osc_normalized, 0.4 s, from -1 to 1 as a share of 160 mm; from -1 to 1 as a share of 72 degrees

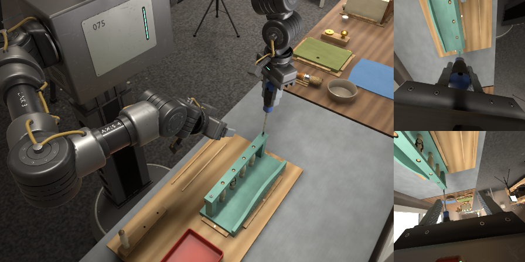R 429 58 234, -9 70 -71, -99 -13 0, 84. L 492 203 282, 1 0 -100, -95 30 -1, 33. Base. Camera 860 -433 925, -49 47 -74, 71 71 -2

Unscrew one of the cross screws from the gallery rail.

[0.000, 0.000, 0.000, 0.000, 0.000, 0.000, -0.54, -0.001, -0.002, -0.006, 0.001, 0.005, 0.615, 1.00, 0.000, 0.000, 0.000]
